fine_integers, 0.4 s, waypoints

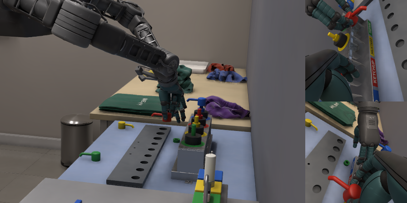R 497 -20 158, 0 0 -100, 17 99 0, 22, tips 15 28 124, 24 66 125, 6 65 125, -11 42 56. L 509 151 110, 29 14 -95, -45 89 -1, 63, tips 15 -8 125, 24 -85 126, 6 -85 125, -10 -40 66. Base. Camera 712 -1510 559, -17 96 -23, 98 19 4
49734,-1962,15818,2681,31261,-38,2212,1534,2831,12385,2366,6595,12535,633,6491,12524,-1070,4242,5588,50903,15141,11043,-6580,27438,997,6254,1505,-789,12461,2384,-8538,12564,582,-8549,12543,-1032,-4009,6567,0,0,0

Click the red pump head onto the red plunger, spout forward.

56450,4285,19597,899,31311,12,720,1679,4147,12056,2252,5821,12326,599,5780,12293,-1073,4245,5580,51221,17474,6088,-5263,27267,892,6321,1492,-813,12461,2386,-8605,12546,585,-8553,12539,-1032,-4020,6509,-4,-42,-1
